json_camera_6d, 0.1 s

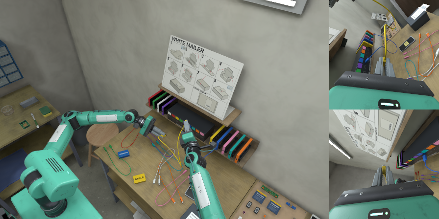R 105 72 1077, -10 -70 71, 36 64 68, 11. L -13 144 1282, 86 51 -7, -44 80 40, 8. Base. Camera 1256, -1 -72 -69
{"right": {"position": [0.105, 0.072, 1.077], "rotation": [0.927, -0.325, -0.188, 0.361, 0.639, 0.679], "gripper": 0.011}, "left": {"position": [-0.013, 0.144, 1.282], "rotation": [-0.264, 0.313, -0.912, -0.443, 0.801, 0.403], "gripper": 0.008}, "base": [0.000, 0.000, 0.000]}

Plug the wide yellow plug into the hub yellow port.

{"right": {"position": [0.125, 0.115, 1.103], "rotation": [0.961, -0.221, -0.168, 0.275, 0.676, 0.684], "gripper": 0.000}, "left": {"position": [-0.011, 0.139, 1.289], "rotation": [-0.282, 0.410, -0.867, -0.329, 0.808, 0.489], "gripper": 0.000}, "base": [0.000, 0.000, 0.000]}
